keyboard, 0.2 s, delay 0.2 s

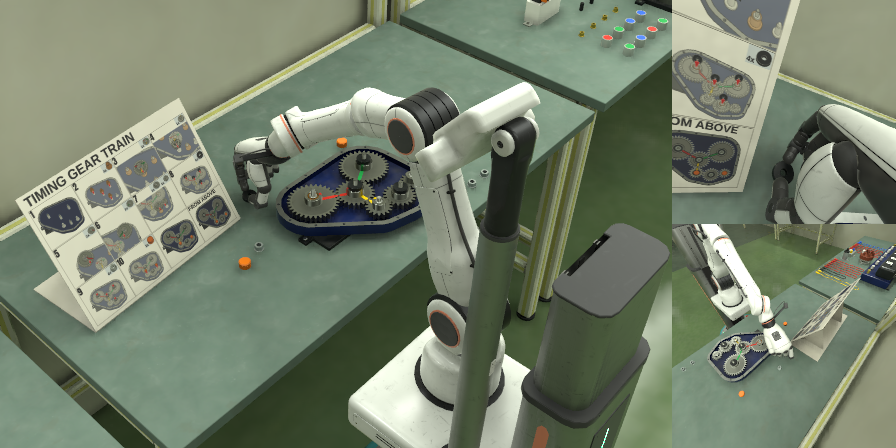R -197 1304 1535, -13 99 -6, -46 0 89, 13, tips 24 42 155, 25 88 156, 9 64 89, -15 61 79, -32 60 72. Base. Camera 1322, 0 67 74, 100 0 0

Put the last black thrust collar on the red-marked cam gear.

> d1 r9 x13
